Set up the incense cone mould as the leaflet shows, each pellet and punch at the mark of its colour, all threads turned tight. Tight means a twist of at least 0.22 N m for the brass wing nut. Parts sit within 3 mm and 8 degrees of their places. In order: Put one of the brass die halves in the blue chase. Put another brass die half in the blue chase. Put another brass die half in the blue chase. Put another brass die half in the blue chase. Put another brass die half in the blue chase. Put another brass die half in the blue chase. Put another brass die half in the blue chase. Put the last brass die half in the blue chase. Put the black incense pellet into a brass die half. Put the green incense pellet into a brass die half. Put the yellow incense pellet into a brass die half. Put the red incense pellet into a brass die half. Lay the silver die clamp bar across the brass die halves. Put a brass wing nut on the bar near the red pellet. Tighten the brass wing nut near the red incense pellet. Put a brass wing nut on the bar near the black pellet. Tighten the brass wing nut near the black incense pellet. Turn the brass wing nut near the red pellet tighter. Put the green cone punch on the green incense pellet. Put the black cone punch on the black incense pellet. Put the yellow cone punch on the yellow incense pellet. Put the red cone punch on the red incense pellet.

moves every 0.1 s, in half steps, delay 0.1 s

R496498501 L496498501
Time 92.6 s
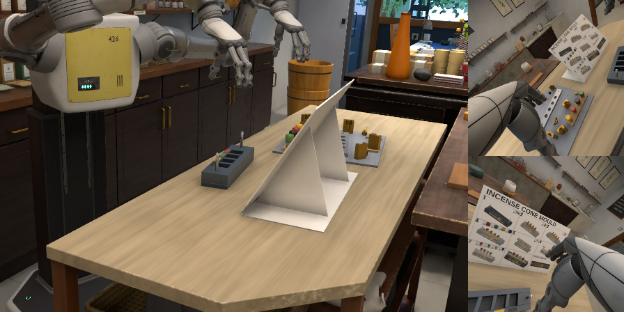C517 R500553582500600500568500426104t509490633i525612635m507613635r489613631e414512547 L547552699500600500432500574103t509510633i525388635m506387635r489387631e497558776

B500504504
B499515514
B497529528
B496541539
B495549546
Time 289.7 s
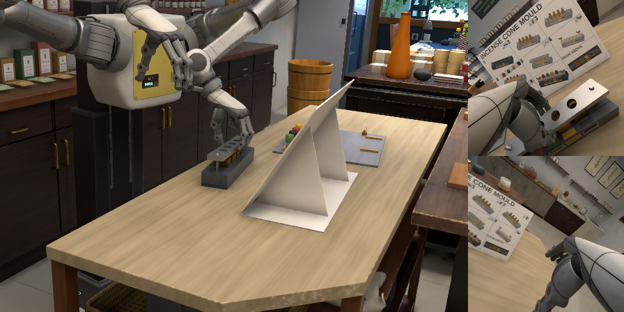C517 R467544520500600500581500442104t509490633i525612635m506613635r489613631e363510552 L503600597501600501404501528036t514476634i526424635m508423635r489453560e530506660

Lt500467489
Lt500467489
Lt500467489
Lt500467489
Lt500467489
Lt501467489
Lt501467489
Lt501467489i497517495
Lt501467489
Lt501467489
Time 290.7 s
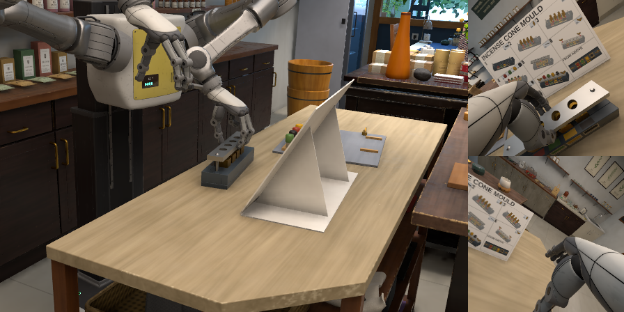C517 R467544521500600500581500442104t509490633i525612635m506613635r489613631e363510552 L503599597501600501404501528036t514475634i526424635m508423635r489453560e530505661

L499496503502500499500t501467489
L499498503t501467489
L499502503t501467489
L499506503t501467489
L499508503t501467489
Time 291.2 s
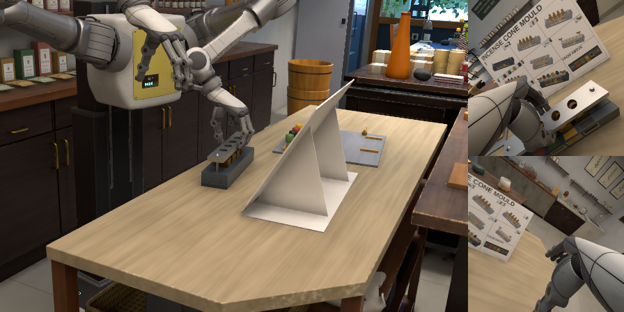C517 R466544520500600500581500442104t509490633i525612635m506613635r489613631e363510552 L503599597502600502404501529036t514476634i525424635m507423635r489453560e530505660

L499510503t501467489
L498508504t501467489
Lt501467489
L499498503t501467489
Lt501467489
Lt501467489
L499500503t500478494i499511497m499511496
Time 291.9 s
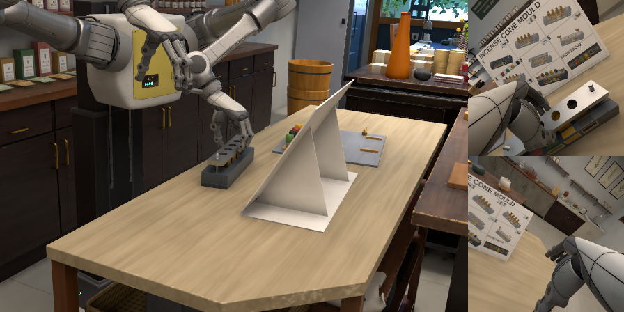C517 R466544521500600500581500442104t509490633i525612635m506613635r489613631e363510552 L503601597502600502404501529036t514476634i526423635m507423635r489453560e530507660

Lt500495499i500503499m500503499
Lt500501500i500499500m500499500
hold
Li500499500m500499500
Lt500501500
Lt500503500i500497500m500497500
Lt499507500i500492500m500492500r500502504
Lr500503507
Li500496500m500496500r500503507
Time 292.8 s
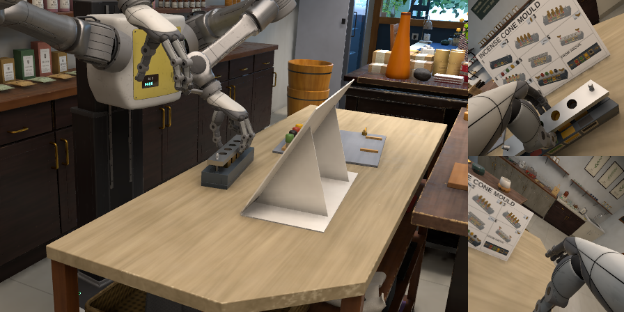C517 R467544521500600500581500442104t509490633i525612635m506613635r489613631e363510552 L502602597502600502404501529047t513481634i526418635m507418635r489454561e530507660

Lt500501500r500501506
Lr500500504
L499494503m499501500
L499484503
L499470503r500500501
